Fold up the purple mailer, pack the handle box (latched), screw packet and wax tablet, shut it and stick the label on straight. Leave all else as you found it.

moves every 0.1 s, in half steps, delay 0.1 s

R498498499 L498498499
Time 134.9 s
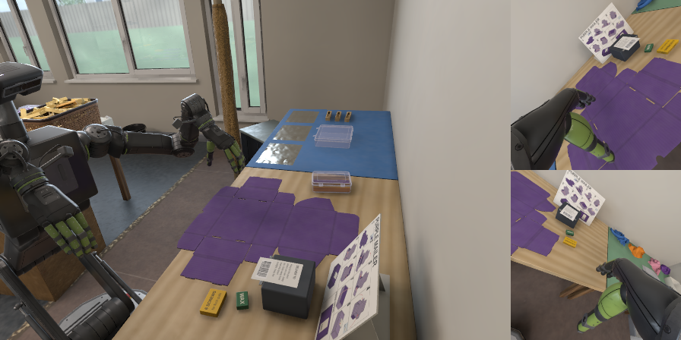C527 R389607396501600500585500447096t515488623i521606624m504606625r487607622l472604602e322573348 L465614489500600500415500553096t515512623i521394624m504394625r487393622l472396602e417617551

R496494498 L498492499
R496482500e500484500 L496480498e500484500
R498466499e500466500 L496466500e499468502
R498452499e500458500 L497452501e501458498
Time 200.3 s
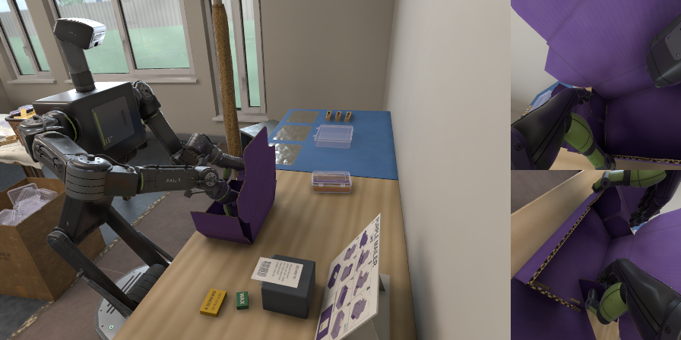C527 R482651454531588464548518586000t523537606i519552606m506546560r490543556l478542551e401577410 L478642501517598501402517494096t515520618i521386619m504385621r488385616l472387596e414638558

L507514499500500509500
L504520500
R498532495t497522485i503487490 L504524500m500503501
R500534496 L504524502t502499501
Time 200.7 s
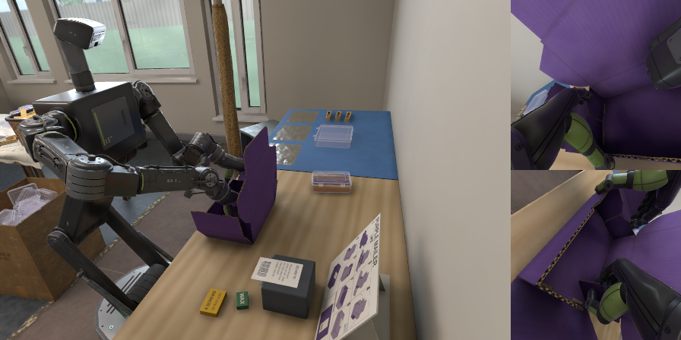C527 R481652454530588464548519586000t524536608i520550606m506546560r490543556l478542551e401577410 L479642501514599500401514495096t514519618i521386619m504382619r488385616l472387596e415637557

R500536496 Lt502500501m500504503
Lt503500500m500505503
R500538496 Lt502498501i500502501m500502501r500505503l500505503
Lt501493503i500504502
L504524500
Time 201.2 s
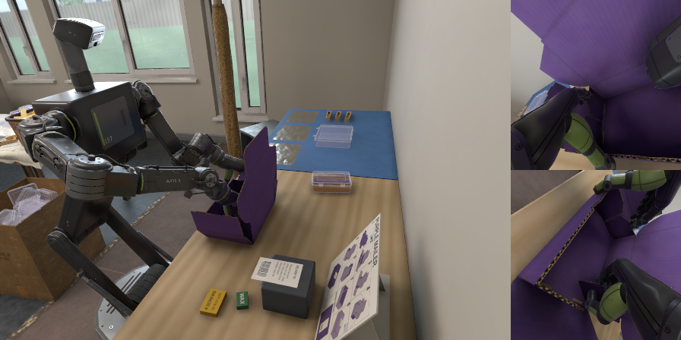C527 R482652454530588464548519586000t524536607i520550606m506546559r490543556l478542551e402577410 L479643501516599500401516495096t515521618i521386620m504382618r488386617l472389597e415637557

hold
L505522503
L505522503
hold
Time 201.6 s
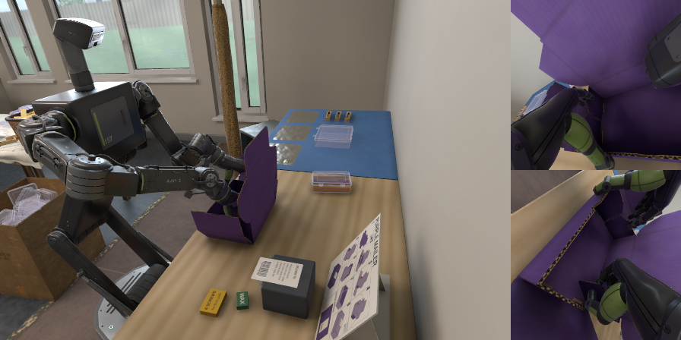C527 R482652454530588464548519586000t523536607i520550606m506546559r490543556l478542551e402577410 L479643501515599500401515495096t513519619i521390621m503380617r488390619l472392599e415637557

Lt501497501
R497526497t498513493i502492495m500500502 Lt501499500i500499499
R498502495t500501500i500499500m500500501 Lt502500500i500498499m501502502
R499488497t500498500i500502500
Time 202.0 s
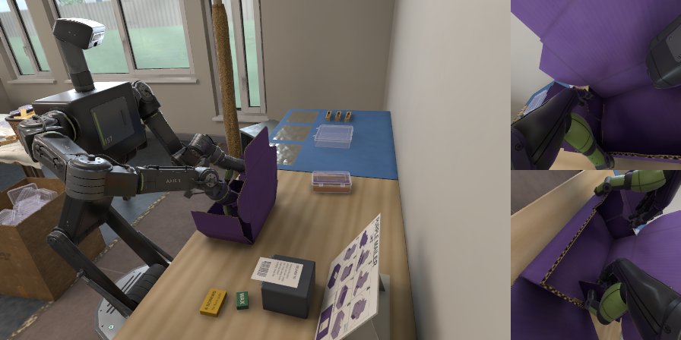C527 R481652454529588464548519586000t523536607i520550606m506546560r490543556l478542551e402577410 L479643501515599500401515495096t513518619i521389621m503381617r488390619l472392599e415638557

R504486500t501495500i500504500 Lt502498501i501500500m501503502
R503490503t499491499i499513500m500500502r500499502l500499501 Lt502496502i500502501
Rt497490500i498513501m500498507r500499504l501498503
Rt495494501i498510501m500499507l501497504
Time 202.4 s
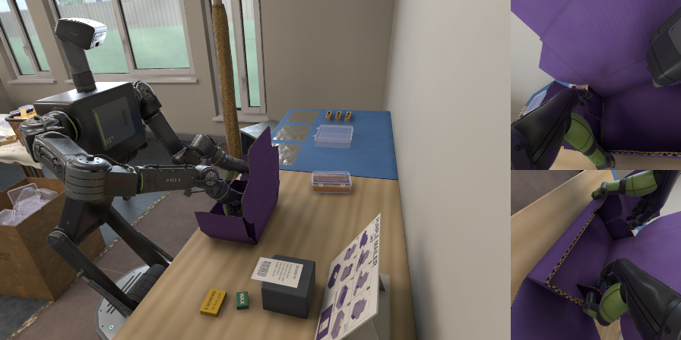C527 R481650453529589464547519586008t523529607i519559606m506546562r490542557l478541552e401576409 L480644501515599500401515495096t515518619i521389621m504377615r488390619l472392599e414638557

Rt495498499i499504501m500497508r500499506l500499505 Lt500496501i500501500m500508504l500500501
R497480501m500499507 Lt500497501
R489438499t498501499r500499505l500499503 Lt500498501i500499500m500507504
R485406500t499499499i500502500m500501503r500500502l500500502e483446479 Lt500497501i500499500m500508504
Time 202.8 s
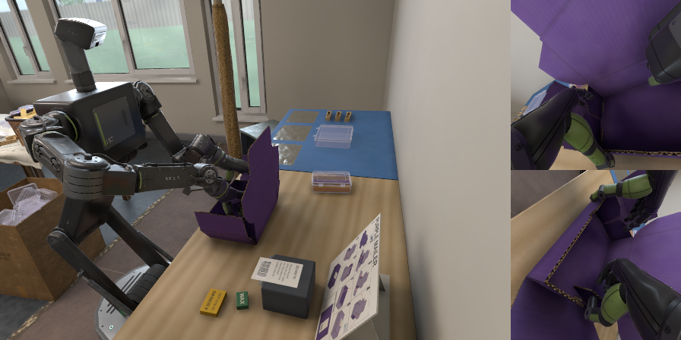C527 R481647453530589464547519586014t518525607i518565607m506543572r490541563l478540557e400575408 L480644500515599500401515495096t515517619i521391621m504377615r488390619l472392600e414638557

R488396501t499500500r500500502e485440484 Li500501500e497502501
R490400493505500503500t500501500i500502500l501500501e478454481 Lt501497501i500501500
R483408475515496505500t500501500m500500501l501500501e461470469 Lt501499500i500499499
R471430447523494508500t500499500i499502500 Lt501498501i500499500
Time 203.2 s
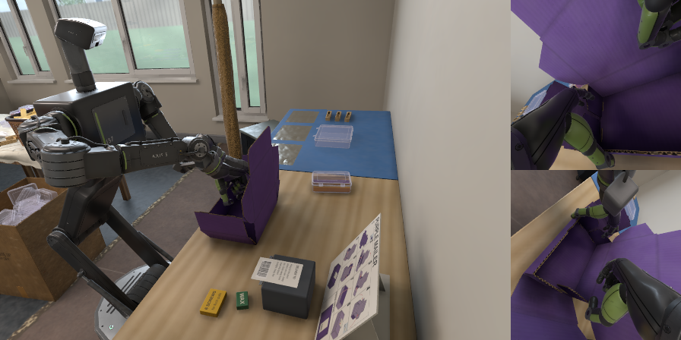C527 R477625452529590467547516587015t517525606i518567607m506543574r490540566l479539559e396564404 L480644501515599500401515495096t515517620i521391621m504376616r488390619l472392600e414638557

R463458423527494508500 Lt500497501
R456484409527494508500t500498500i500503500 Li500501501
R454496404527494508500i500502500
R456500405527492508500t500498500i500503500e435530470
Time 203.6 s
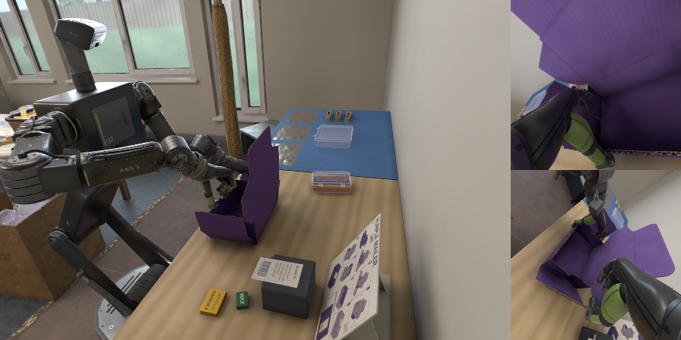C527 R468617436526596487542501591018t517524606i517570608m506543574r490540566l479539559e382566394 L480644500515599500401515495096t514516620i521390622m503376615r488390619l472392600e414638557

R457502407527492508500e450520479
R460512409527494508500t499497500i499502500 Lt501500500i500499499
R470534411527494508500 Lt501501500m501508504
R487558428523494506500t499497500i499502500 Li500498499
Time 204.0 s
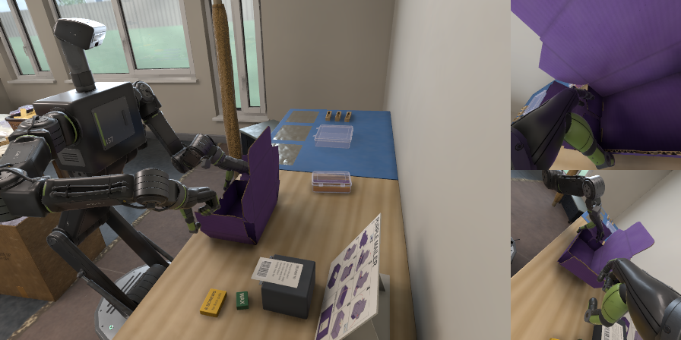C527 R459619415521597509537484591021t517521606i517572608m506543574r490540566l479539559e370571389 L480644501515599500401515495096t515516620i521390621m504376615r488390619l472392600e414638557

R506580452515496505500i500502500 Lt500499501i500499500
R514574474507498503500t500499500 Lt500497501i500501501
R509538491 Lt501497501
Lt501498501i500500499
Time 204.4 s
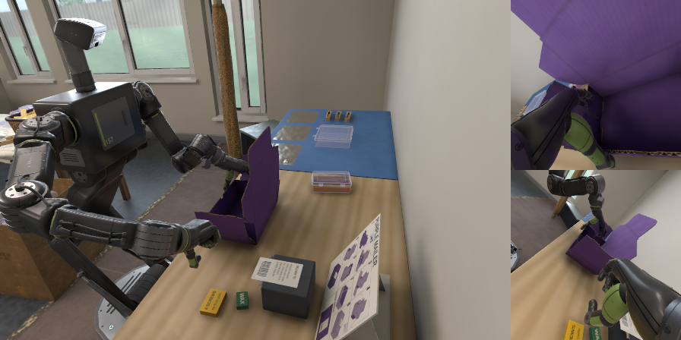C527 R459634406518596520535475590025t516519606i516574608m506543574r490540566l479539559e375581392 L480644501515599500401515495096t514518619i521390621m504376616r488390619l472392600e414638557

R501498503 Lt501500500i500499499m500507503
Li500498499
R501498503500500500500t500500501i500501502
Rt501496507i499506509m500501509r500499504l500500501
Rt503486515i501518516m499508529r499499521l501497511
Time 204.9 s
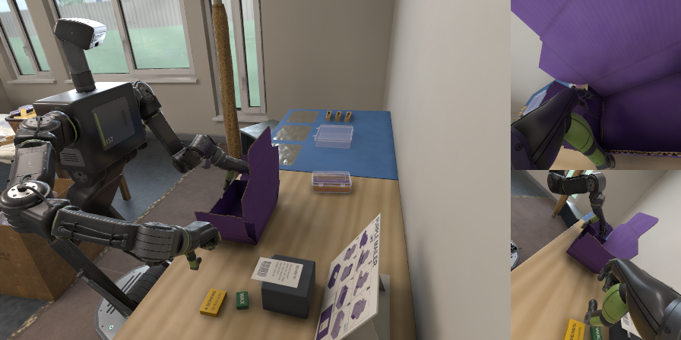C527 R459634406518596520535475590025t516519606i516575608m506543574r490540566l479539559e376582392 L480644501515599500401515495096t515518619i521388620m504376615r488390619l472392600e414638557

Rt501476516i502523515m498535547r497521548l499507536
Rt498474509i504522506m498554539r497551551l495538547
Rt499482502i502511500m499548520r498563532l491565530
Rt498492499i503505499r500547508l494553509
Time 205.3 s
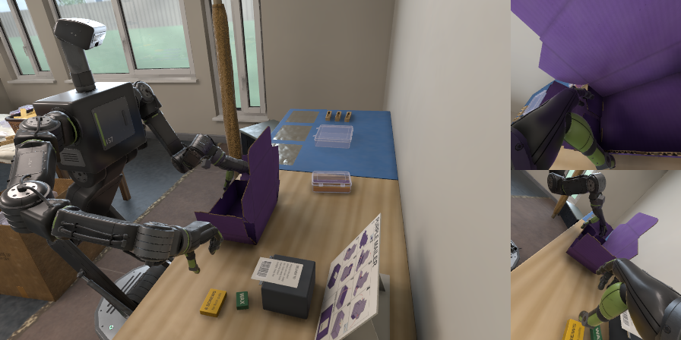C527 R459634406518596520535475590085t517493624i519603625m504584624r487572621l476559606e376582392 L480644501515599500401515495096t515518619i521388620m504376615r488390619l472392600e414638557

Rt499497499m500515500r501521499l498531493
Rr500508498l500510495
Li500501500
Lt500495502i500502501m500508504
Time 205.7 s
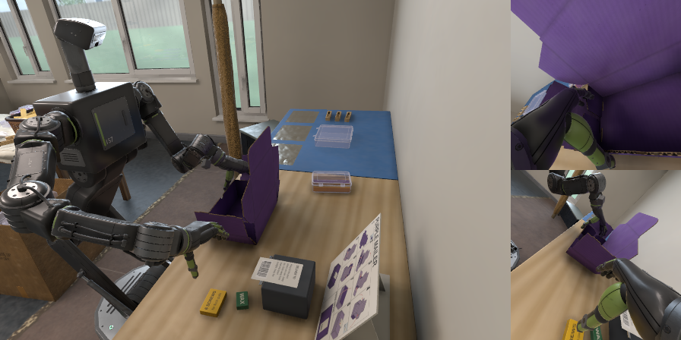C527 R459634406518596520535475590096t516488623i521606624m504605625r488605622l472602604e376582392 L480644501515599500401515495096t515518619i521388620m504376615r488390619l472392600e414638557

Li500502501
hold
hold
hold
hold
Lt501496501
Lt501497501
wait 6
Li500499500
hold
Lt500499501
Lt500499500
Lt501500500i500499499m500508504
hold
hold
Lt500498501i500501500
Lt500496501i500502501
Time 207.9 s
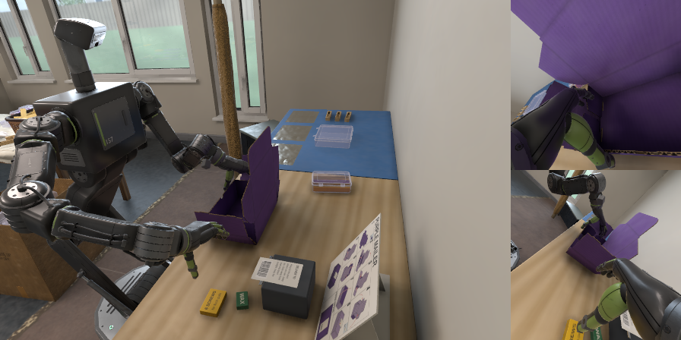C527 R459634406518596520535475590096t516488623i521606624m504606625r487607621l472603603e376582392 L480644501515599500401515495096t514517619i521390621m504376615r488390619l472392600e414638557

hold
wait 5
R507498510503500499500t499503501i500497501m500497500r500497500l500499500
R512498517506500496500t499506502i500494501m500495500r500494500l500497502
R512498521509500495500m500495500l500498501
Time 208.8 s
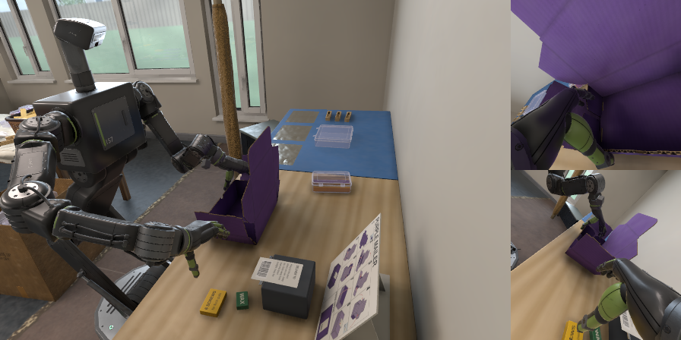C527 R460634407519596521535473590096t515489623i521604625m504605625r487605621l472601604e376582392 L480644500515599500401515495096t514515620i521391622m504376615r488390619l472392600e414638557

R512498521509500495500t500508502i500496501m500500501r500494500l500498501e507502503
R512496521507500494500t501518502i500492502m500498500
R513496519507500494500t500503500i500494500m500495500r500495500
R512498521509500495500t500499499i500497500m500496500l500499501
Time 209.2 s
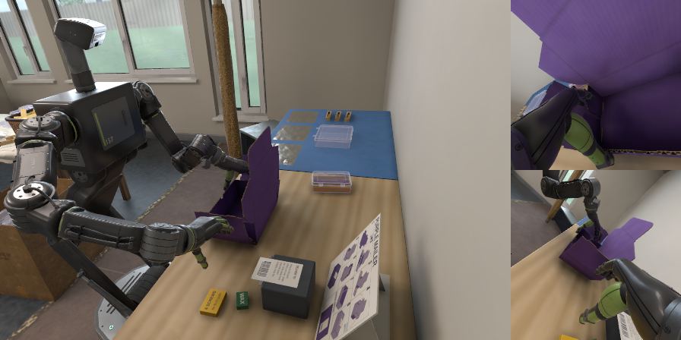C527 R463634411522594527534466588081t515503626i521596626m504601626r488598621l472599605e377583393 L480644500515599500401515495096t514515620i521391622m504376615r488390619l472392600e414638557

R513496524509502495500t500496498i500500499m500495500r500495500l500498501
R515492535509504491500t500500499i500497500m500495500r500496500l500497501e491520500
R516484547510504487500t500503500i500497500m500490500r500494500l500495502e485528500
R514480551511504485500t500505500i500497500m500495500l500495502
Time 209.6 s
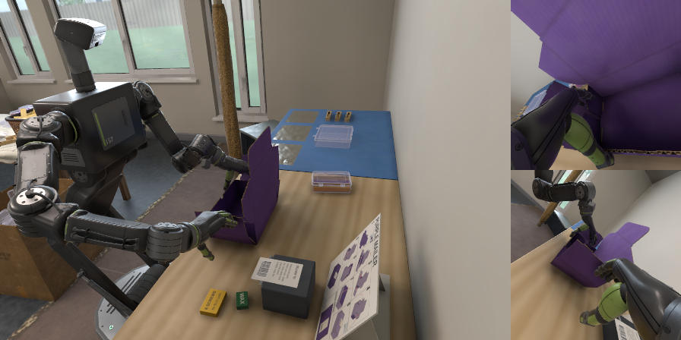C527 R466632418528590533533458585078t515500624i521592626m504594625r488592621l473594607e377586394 L480644500515599500401515495096t514515620i521391622m504376615r488390619l472392600e414638557

R515482553513506486500i500497500m500496500r500498500l500498501
R515494553518506484500t500509500i500496500
R514506551522506481500t500512500i500494500m500497500r500501500l500502499e487554514
R513512548524508480500t500498500i500501500m500501500e486566522
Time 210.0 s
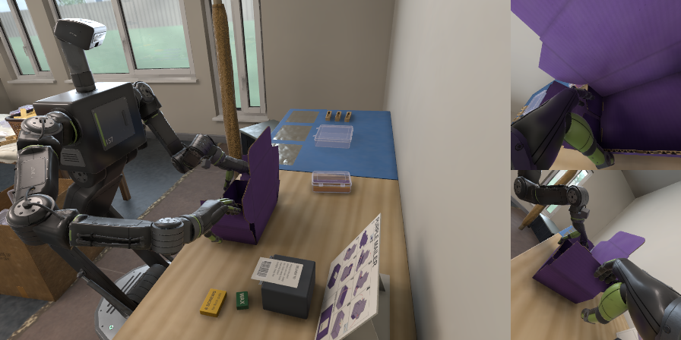C527 R470630430540582542531445578066t515508625i521588626m504589626r488589621l473591609e374592394 L480644501515599500401515495096t514515620i521391622m504376615r488390619l472392600e414638557

R514512546524508480500t500495500m500501500l500501500e487566527
R512512545517508482500e487560527
R510514544511510485500i500502499r500499500e487556527
R511514543510510487500e488552530
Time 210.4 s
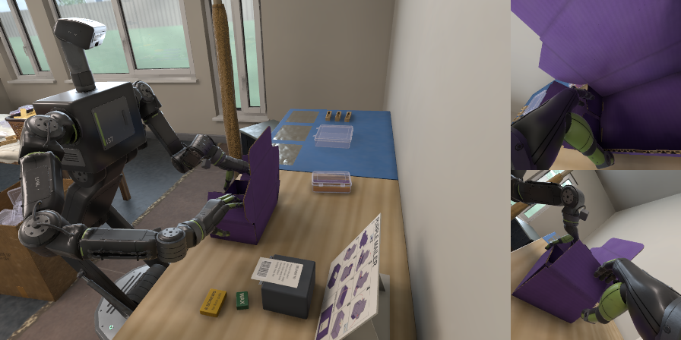C527 R473632439553568550526430566069t515505625i521589626m504589626r488590621l473591609e371606400 L480644500515599500401515495096t514515620i521391622m504375615r488390619l472392600e414638557

R512514541508508488500i500502500r500498500l500499500e492548532
R510514535495508491500t500505500i500499500m500498500
R507514528484508497500t500511500i500495501m500496500r500498500l500498501 Lt501500500
R504512524480506500500t501519498i500490500m500494499
